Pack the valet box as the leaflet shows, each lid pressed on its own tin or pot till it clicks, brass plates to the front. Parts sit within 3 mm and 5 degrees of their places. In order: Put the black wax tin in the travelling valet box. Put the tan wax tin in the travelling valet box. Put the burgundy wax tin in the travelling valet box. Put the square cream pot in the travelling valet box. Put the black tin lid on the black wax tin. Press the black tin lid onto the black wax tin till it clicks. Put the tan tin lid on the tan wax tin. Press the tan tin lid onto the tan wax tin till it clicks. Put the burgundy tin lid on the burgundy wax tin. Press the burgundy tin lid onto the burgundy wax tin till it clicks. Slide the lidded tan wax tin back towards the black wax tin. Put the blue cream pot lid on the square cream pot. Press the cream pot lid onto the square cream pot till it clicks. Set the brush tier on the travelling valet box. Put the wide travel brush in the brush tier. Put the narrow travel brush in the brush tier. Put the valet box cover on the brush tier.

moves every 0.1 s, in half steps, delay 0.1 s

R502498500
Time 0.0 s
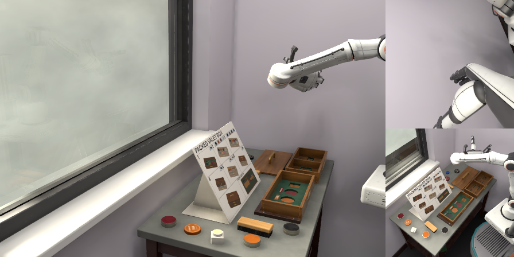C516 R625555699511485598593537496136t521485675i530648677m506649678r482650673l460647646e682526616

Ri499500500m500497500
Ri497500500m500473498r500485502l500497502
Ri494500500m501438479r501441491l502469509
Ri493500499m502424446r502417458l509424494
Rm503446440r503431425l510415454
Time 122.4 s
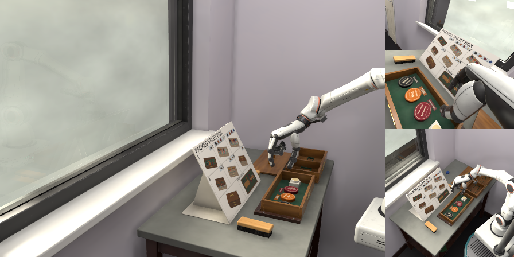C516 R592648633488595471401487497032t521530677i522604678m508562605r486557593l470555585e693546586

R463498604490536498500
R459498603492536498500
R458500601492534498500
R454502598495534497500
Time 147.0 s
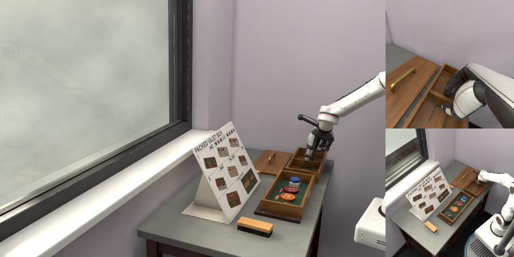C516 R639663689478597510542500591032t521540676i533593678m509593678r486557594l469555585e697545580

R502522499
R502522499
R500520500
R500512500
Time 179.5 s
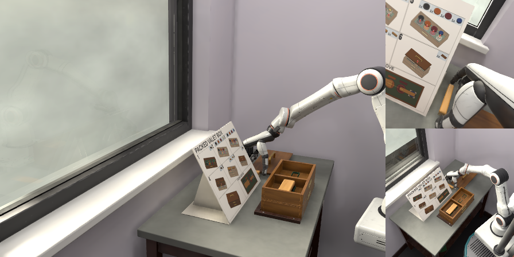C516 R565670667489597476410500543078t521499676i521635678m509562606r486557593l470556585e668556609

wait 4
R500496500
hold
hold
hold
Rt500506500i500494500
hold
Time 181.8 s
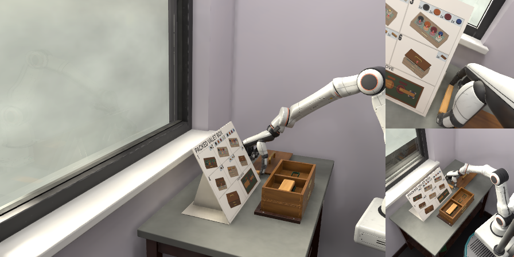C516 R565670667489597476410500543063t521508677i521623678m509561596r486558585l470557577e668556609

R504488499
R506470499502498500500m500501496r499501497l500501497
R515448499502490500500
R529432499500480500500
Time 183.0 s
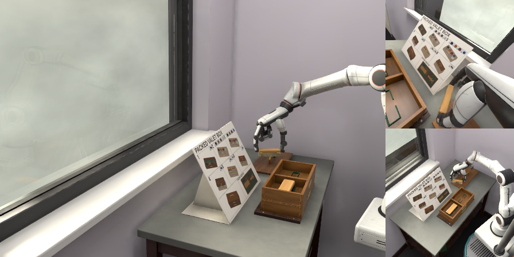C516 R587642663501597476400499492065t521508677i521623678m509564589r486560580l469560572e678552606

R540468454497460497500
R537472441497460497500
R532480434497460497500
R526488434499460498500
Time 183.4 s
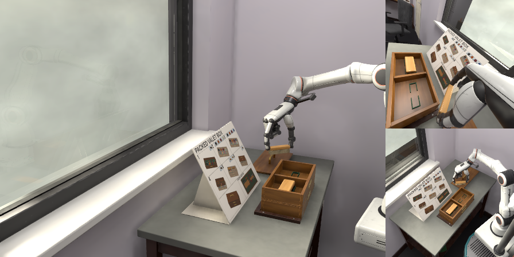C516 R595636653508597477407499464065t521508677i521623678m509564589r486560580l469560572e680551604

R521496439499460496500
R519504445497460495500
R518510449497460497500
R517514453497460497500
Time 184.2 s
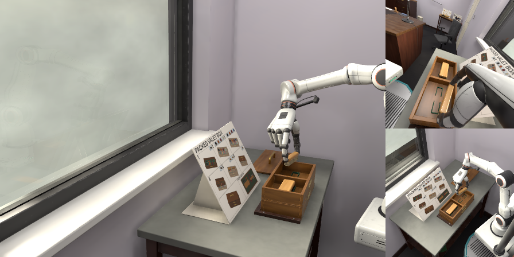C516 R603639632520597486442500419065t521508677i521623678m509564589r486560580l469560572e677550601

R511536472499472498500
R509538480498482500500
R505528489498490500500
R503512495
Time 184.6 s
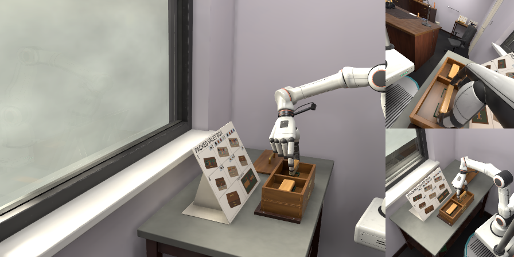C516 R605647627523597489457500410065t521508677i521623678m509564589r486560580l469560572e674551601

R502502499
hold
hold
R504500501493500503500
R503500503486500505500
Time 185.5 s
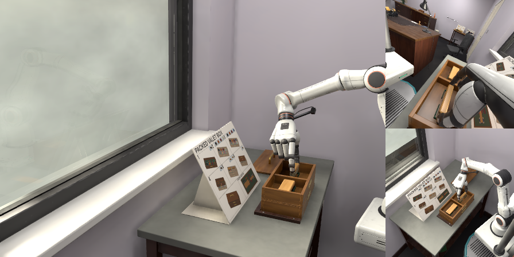C516 R605648626519596479459488410065t521508677i521623678m509564589r486560580l469560572e672553605

R502504499
hold
hold
R502498499500502500500
hold
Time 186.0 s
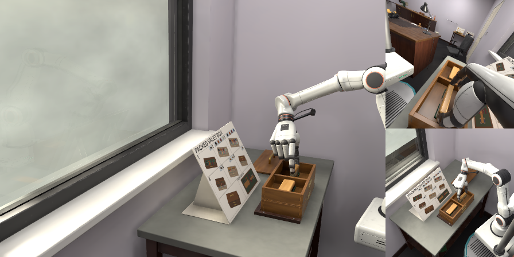C516 R605649626519596478459487410064t521508677i521623678m509564589r486560580l469560572e671554606

hold
R502500499
R502506499
R502512500
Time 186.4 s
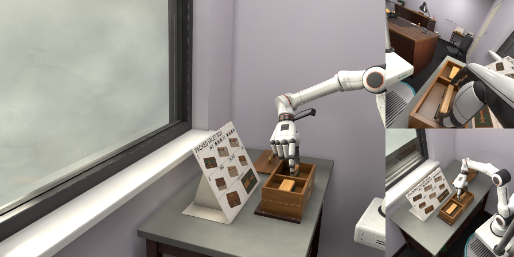C516 R605650626519596478458487410064t521508677i521623678m509564589r486560580l469560572e671554605

R501510502
R503506505502500499500
R502508500511500496500
R499510494518500494500
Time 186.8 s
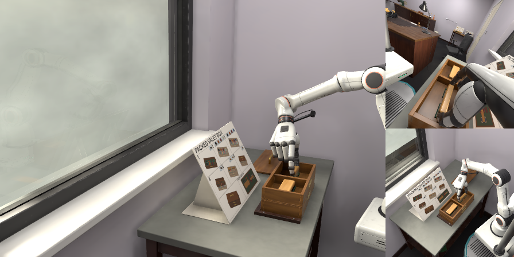C516 R605651626519596479458488410064t521509677i521625678m509564589r486560580l469560572e671554606

R499506494514500495500
hold
hold
hold
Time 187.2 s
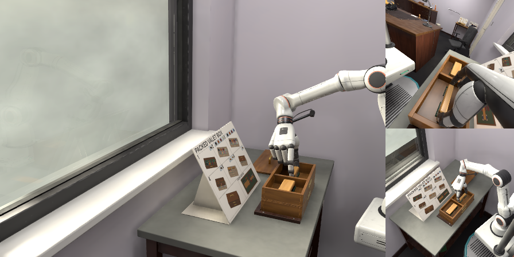C516 R605653626523596487458498409064t521509677i521625678m509564589r486560580l469560572e672553603

Rt501511500i501487500r500501499
Rt500504500i500495500
Rt500499500i500501500r500499500
Rt500499500i500502500r500499500
Rt500499500i500502500
Rt500498500i500502500
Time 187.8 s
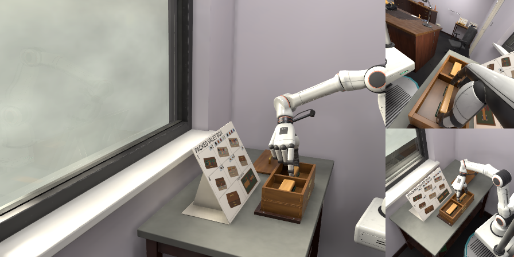C516 R605653626523596487458498409067t521507677i521627678m509564589r486560580l469560572e672553603

Rt500497500
hold
R502496500t500497500
R504486501t500497500
R504474501t500497500
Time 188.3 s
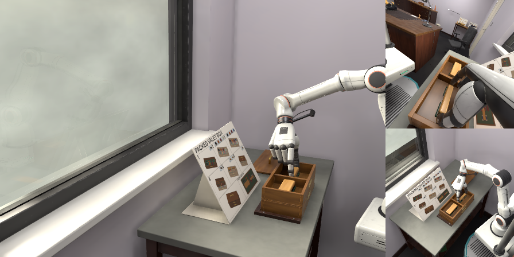C516 R605652626523596487458498409069t521506677i521628678m509564589r486560580l469560572e672553603

R502462500t500497500
R502456500
R502456499t500499500m500499504r500499502l500499502
R502462499t500501500m500499508r500499505l501496504
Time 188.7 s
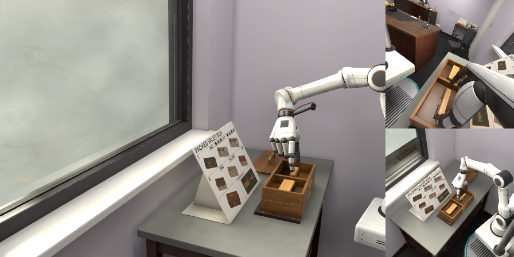C516 R605644626522597487458498409071t521503677i521628678m509564589r486560580l469560572e674552601

R502476499m500499508r500499505l500498506
Rm500500509r500498509l502497506
Rm500500508r500499507l501499507
Rm500499507r500499506l501499506
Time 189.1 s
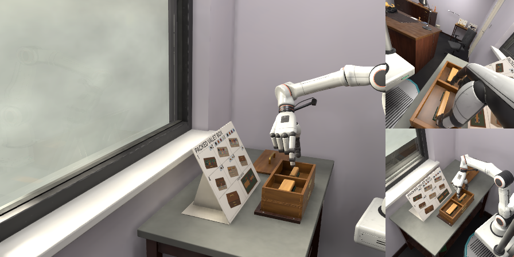C516 R605640626523597487458498409070t521504677i521628678m509563600r486557588l469556579e675551600

Rr500500502l500500501
Rt500498500i502504501m499499507
Rt500492500i505510501m498502528
Rt500485499i508515499m498530558r500500501l501500501
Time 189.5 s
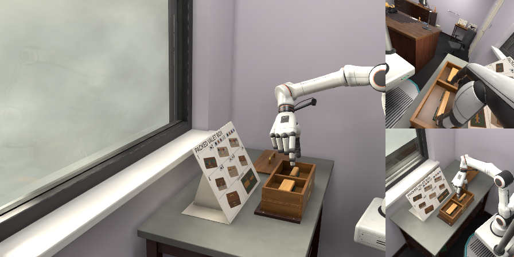C516 R605640626523596487458498409072t521503677i522632679m508561609r486557592l469555582e675551600

Rt501484498i509514498m500577562r500500502l501500502
Rt501489498i507510498m502573539
Rm502553511l500500502
Rt500498500i502501500m501522500
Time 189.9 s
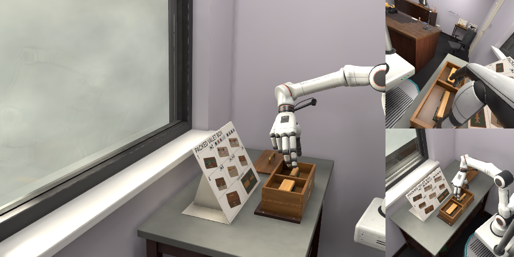C516 R605640626523596487458498409134t522486675i533648677m508634678r486557594l470555584e675551600

hold
hold
Rm500501500
R502496500500502500500t500502501i500494501m500496500
R500484502498510500500t500508501i500489501m500491500
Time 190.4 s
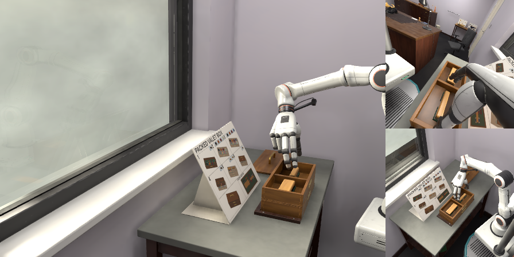C516 R605640626523596487458498409136t522484675i534648677m509649678r486557594l470555585e675551600

R499472504496520499500t500512501i500486500m500487500
R498472508497528497500t500513501i500488500m500487500
R500480510497536497500i500488500m500487500
R500488510496538499500i500487500m500488500
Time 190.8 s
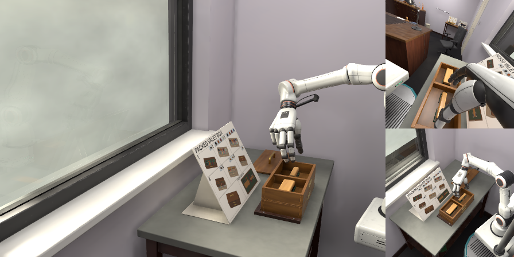C516 R604636627522596481443497418114t522497677i534631678m509634678r486557594l470555585e677550600

R500490508494538499500i500488500m500488500
R498494508494538499500t499502498i500488500m500488500
R498496508496538499500t500508499i500488500m500488500
R500496508496538501500t500510500i500488500m500488500
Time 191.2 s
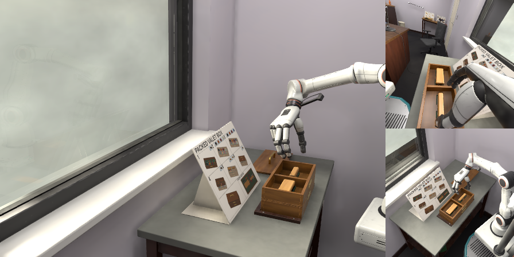C516 R603634628517594471422495438093t521502677i534615678m509618678r486557594l470555585e682549598

R500498508496538501500t500511500i500488500m500488500
R500498508496538501500t500512500i500488500m500488500
R501498506496538501500t500511500i500488500m500488500
R503498507496538501500t500512500i500495500m500489500
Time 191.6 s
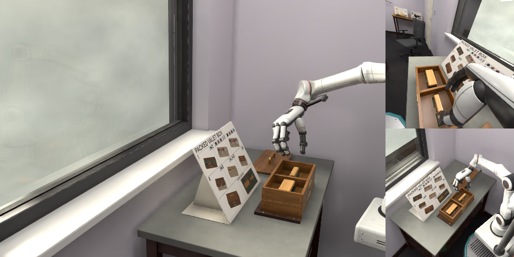C516 R603634630509593464407494462062t521517677i534599678m509602678r486557594l470555585e687547593

R500500508498538501500t500512500i500496500m500495500
R500500508498540500500t500512500m500497500
R500500508498538500500t500512500
R502500509498538500500t500503500i500498500m500498500
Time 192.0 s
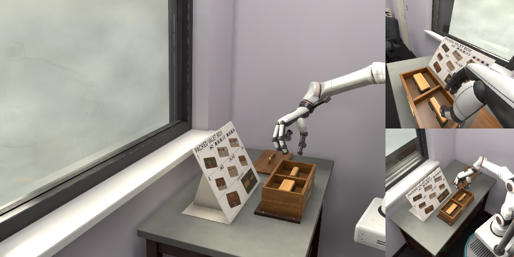C516 R602634632498591459401494491041t522531677i534593678m509594678r486557594l470555585e693546587

R502500511496538499500t501513497i499493498m500493498r500500497l500501497
R502498511496538499500t500504500i500501500m501500500r499500500l500501500
R502498511498538500500t500508498i500498499m500498499r500500499l501500499
R502500511499538498500t501514497i499495499m500495498r500501497l501500497
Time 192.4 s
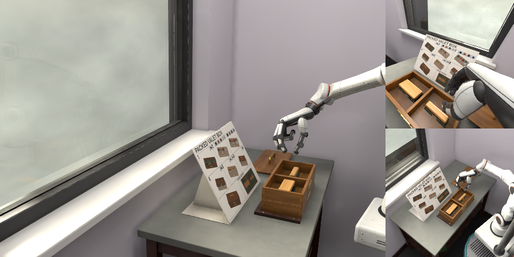C516 R601633634488590458402496519028t522541676i533591677m509591677r486557593l469556584e698545580

R502500511497538497500t499499501i500502501m500502501r500500501l500500501
R501500513497538495500t499494502l500500502
R501500513497538495500i501506501
R501500513495538495500
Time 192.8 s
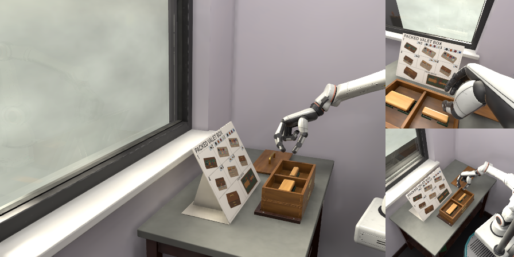C516 R601634637479589460412500547029t521542676i533592678m509592678r486557594l470556584e703546572

R501500515495538495500
R500500516495536495500
R503500515493536496500
R502500517493536496500
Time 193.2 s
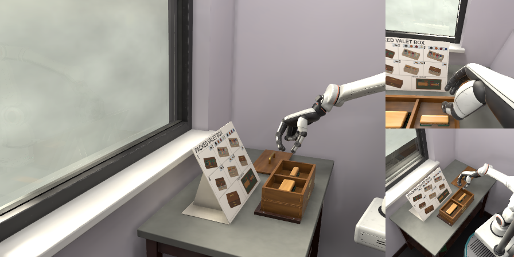C516 R600634640471588462428506569031t521540676i534593678m509593678r486557594l470556585e707547568

R500500516493534494500
R500502516491532494500
R502500517491532496500
R504500519491532496500
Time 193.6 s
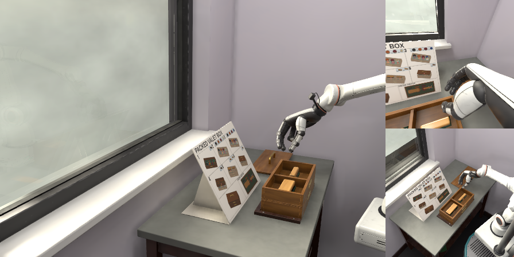C516 R600634644465586464449514585032t521540676i534593678m509593678r486557594l470556585e709547566

R503502521489534495500
R501502523488534497500
R501502523488534497500
R503504523488536497500
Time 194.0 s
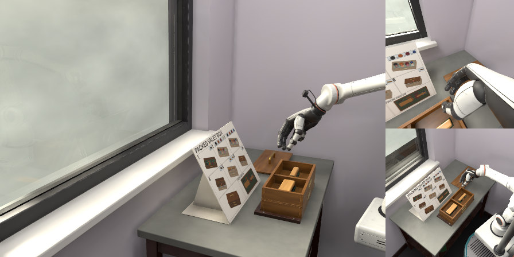C516 R600635649457584467472523593032t521540676i534593678m509593678r486557594l470556585e710547567

R503504523488536497500
R502504525488536497500
R502504527490536498500
R502504527490538498500
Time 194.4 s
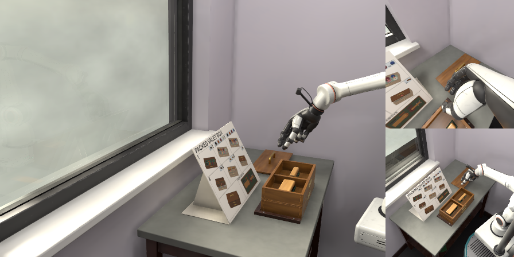C516 R600635654450582472498532595032t521540676i534593678m509593678r486557594l470556585e708546569

R502504527490538498500
R501504529490536498500
R501508529490536498500
R501506531490536498500
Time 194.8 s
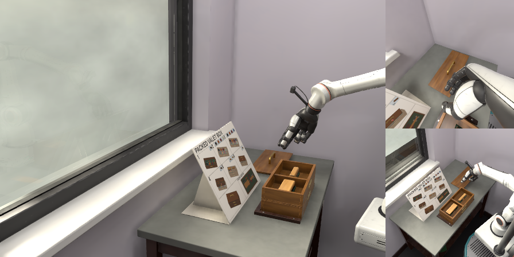C516 R600637661445581481525538589032t521540676i534593678m509593678r486557594l470556585e705546573

R501506531490538498500
R500506533490538498500
R500508533490536498500
R500508535491536496500
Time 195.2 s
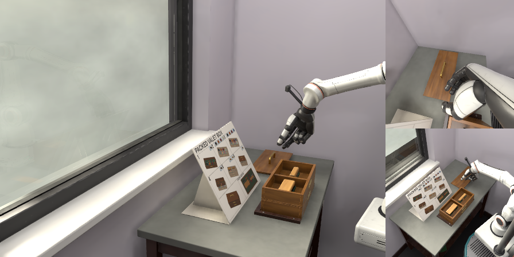C516 R601638669442581491549544575032t521540676i534593678m509593678r486557594l470556585e700545578

R500508537491536496500
R500508537491536496500
R500508537489536495500
R499508539488536497500
